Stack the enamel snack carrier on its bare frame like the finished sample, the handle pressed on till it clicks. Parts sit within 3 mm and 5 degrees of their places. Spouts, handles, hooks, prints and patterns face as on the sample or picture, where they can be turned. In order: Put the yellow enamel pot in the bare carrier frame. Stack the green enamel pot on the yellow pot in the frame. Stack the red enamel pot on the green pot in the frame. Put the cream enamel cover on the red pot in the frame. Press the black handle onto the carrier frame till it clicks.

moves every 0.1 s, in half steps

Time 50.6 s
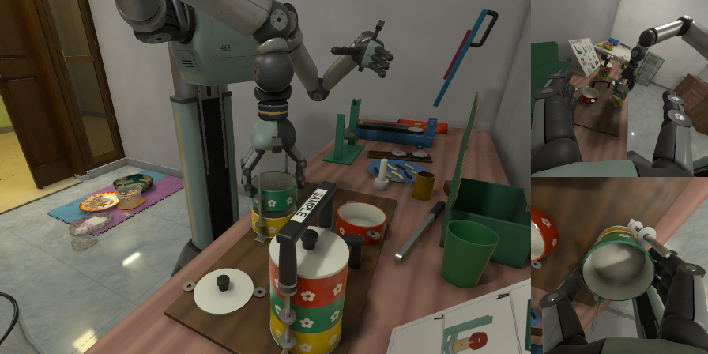C525 R500571394498600499401498488096t500441645i523549647m500555646r477552647e438463383 L565513472456507411413473541126t500576645i523426647m500426647r477426647e556550583

R497524500t500505500i500498500m500496500r500497500
R496514501t500499500i500501500m500501500r500501500
hold
R499500501i500501500m500501500r500501500
Rt500500501i500501500m500501500r500501500
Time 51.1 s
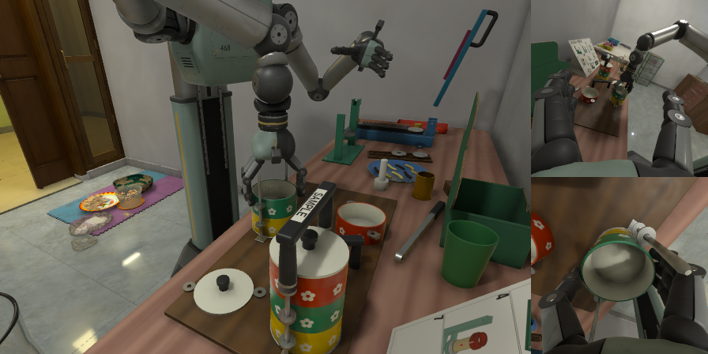C525 R501576394499600499401499489101t500438645i523550647m500557646r477554647e438467383 L565513472456507411413473541126t500576645i523426647m500426647r477426647e556550583

Rt500498500i500503500m500503500r500503500
Rt500495500i500509500m500506500r500507500
Rt500494500i500513500m500508500r500509500
Rt500497500m500505500
Ri500506499r500504500
Rt500501500
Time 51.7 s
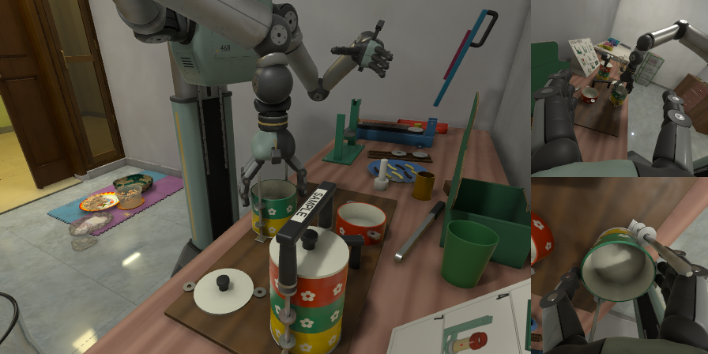C525 R501577394499600499401499489113t500434645i523563647m500564646r477563647e438467382 L565513472456507411413473541126t500576645i523426647m500426647r477426647e556550583

R499496501
R499480501
R499458501t500499500i500501500m500501500r500501500
R499432501499498499500t500498500i500502500m500502500r500503500
R500412500496494496500m500502500
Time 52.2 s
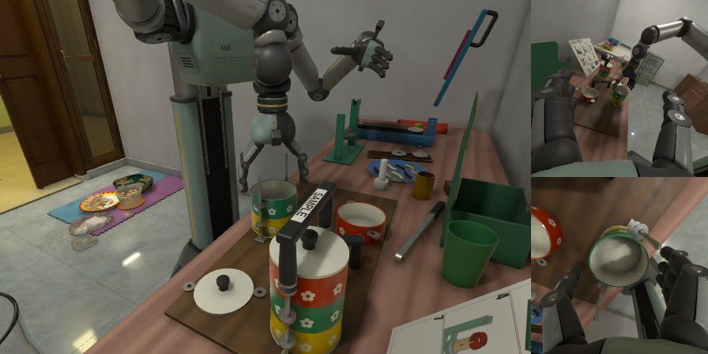C525 R501566394500600498401500488115t500433645i523565646m500565646r477566647e436463383 L565513472456507411413473541126t500576645i523426647m500426647r477426647e556550583

R508404500489486491500
R520406500483478489500i500501500
R537432498482478487500
R554464495483480489500e527474513
R569502491480478488500e552490510
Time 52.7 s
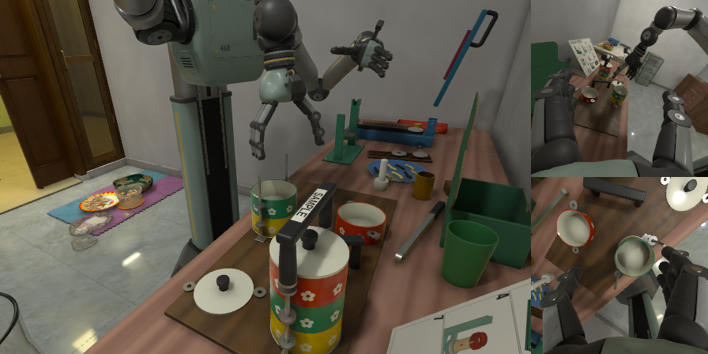C525 R511548393512598484405507469117t500432645i523567646m500566646r477567647e434452387 L565513472456507411413473541126t500576645i523426647m500426647r477426647e556550583

R579532489476476487500
R579552492473476487500
R572562494473476487500
R569568494472474488500
R568570492470476490500
